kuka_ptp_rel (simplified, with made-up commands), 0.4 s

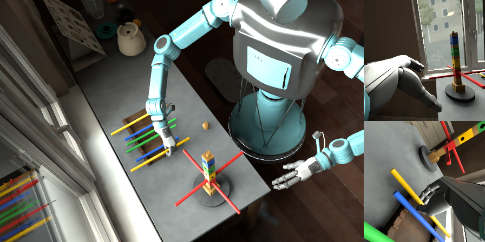R joints 66 39 -65 75 79 -45 -47, 624 -209 729, 22 -10 -97, 41 91 0, 12, tips 15 33 125, 24 61 126, 6 60 126. L joints 31 81 -44 119 123 8 -15, 527 268 895, 40 -64 -65, -87 -4 -49, 96, tips 15 12 123, 21 -106 124, 4 -106 125. Torso joints 213. Base. Camera 1021 340 2094, -35 -37 -86, -58 80 -11

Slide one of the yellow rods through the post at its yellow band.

R: GRIP(0.0)
R: SET_thumb({thumb_x 0.9, thumb_y 5.4, thumb_z -2.2})
R: SET_index({index_x -0.7, index_y -1.5, index_z -1.4})
R: SET_middle({middle_x 0.1, middle_y -1.5, middle_z -2.0})
L: PTP_REL {A1 0.07, A2 -0.02, A3 -0.06, A4 -0.01, A5 0.08, A6 -0.01, A7 -0.09}
